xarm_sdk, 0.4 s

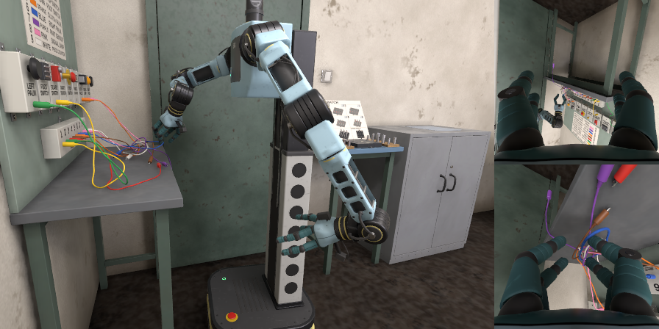R 386 -154 924, 37 -46 -80, 79 62 1, 28, tips 18 -21 131, 19 23 131, -19 21 131, -19 -21 131. L 3 366 724, 64 -67 -39, 68 72 -12, 112, tips 19 66 131, 19 -66 131, -19 -66 131, -19 66 131. Base. Camera 290 1053 1101, -20 -95 -24, -98 20 2
right.set_servo_cartesian([385.7, -154.4, 924.5, 179.5, 36.4, 127.7])
right.set_gripper_position(212)
right.move_thumb(18.2, -21.4, 131.3)
right.move_index(18.6, 22.6, 131.2)
right.move_middle(-18.6, 21.0, 131.2)
right.move_ring(-18.6, -21.1, 131.4)
left.set_servo_cartesian([3.2, 365.6, 723.8, -162.2, 65.9, 153.1])
left.set_gripper_position(850)
left.move_thumb(18.6, 66.0, 131.1)
left.move_index(18.6, -66.1, 131.0)
left.move_middle(-18.6, -66.1, 131.0)
left.move_ring(-18.6, 66.1, 131.1)
base.move(0.0, 0.0, 0.0)

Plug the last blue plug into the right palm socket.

right.set_servo_cartesian([415.4, -186.2, 938.9, 179.6, 39.8, 129.1])
right.set_gripper_position(199)
right.move_thumb(18.2, -21.9, 130.8)
right.move_index(18.6, 20.9, 131.2)
right.move_middle(-18.6, 21.2, 131.5)
right.move_ring(-18.6, -20.9, 131.6)
left.set_servo_cartesian([3.1, 365.5, 723.8, -162.4, 65.9, 152.9])
left.move_thumb(18.6, 66.1, 131.0)
left.move_ring(-18.6, 66.1, 131.0)
